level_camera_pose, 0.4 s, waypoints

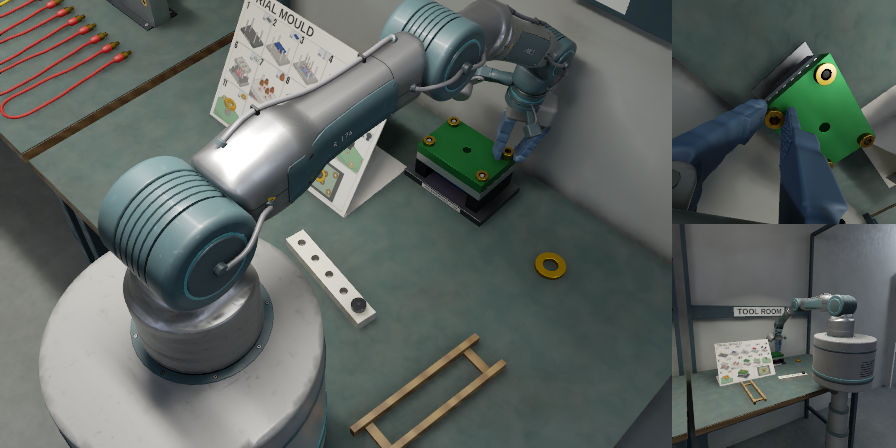R 317 1042 999, -12 99 2, -97 -12 20, 23. Base. Camera 1156, 0 79 62, 100 0 0
R579761500488599502403488520023 B500500500

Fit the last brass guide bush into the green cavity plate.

R579760501489599506411487545015
